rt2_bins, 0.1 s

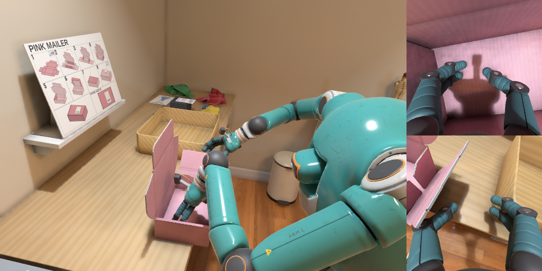R 462 -269 77, 75 11 -66, 34 -91 23, 59, tips 0 -39 146, 12 38 147, -12 36 147. L 493 35 21, 38 0 -92, -17 -98 -8, 32, tips 0 24 144, 12 -21 145, -12 -29 145. Base. Camera 348 684 635, 13 -89 -44, -98 -18 7

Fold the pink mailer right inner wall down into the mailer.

0 132 134 136 132 137 121 134 128 128 128 128 128 128 128 128 128 128 128 128 128 128 128 220 128 128 128 128 128 128 128 128 128 128 128 128
